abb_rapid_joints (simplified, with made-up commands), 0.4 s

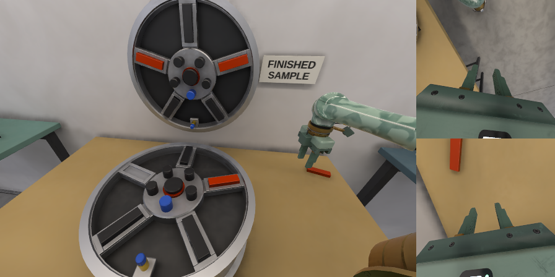R joints 115 97 -103 97 124 -109 -26, 376 -585 131, -1 0 -100, -88 48 1, 41. L joints 151 85 -117 117 157 -138 102, 385 423 269, -1 0 -100, -28 96 0, 35. Torso joints 234. Base. Head -32 34. Camera 188 -47 526, 71 -44 -56, -52 -85 0
T_ROB_R: MoveAbsJ [115.3,97.4,-103.2,97.0,123.7,-109.3,-26.4], v10, fine, tool0;
T_ROB_R: g_MoveTo 40.9;
T_ROB_L: MoveAbsJ [151.5,85.0,-116.5,117.4,156.8,-138.1,102.2], v10, fine, tool0;
T_ROB_L: g_MoveTo 34.9;
Set_torso [233.7];
Set_base [0.0,0.0,0.0];
Set_head [-31.7,34.0];

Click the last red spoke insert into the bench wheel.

T_ROB_R: MoveAbsJ [114.9,94.5,-109.7,76.0,121.4,-99.8,-31.5], v300, fine, tool0;
T_ROB_R: g_MoveTo 43.9;
T_ROB_L: MoveAbsJ [151.2,85.0,-116.6,117.5,156.4,-137.7,102.0], v10, fine, tool0;
Set_torso [235.1];
Set_base [0.0,-0.1,0.0];
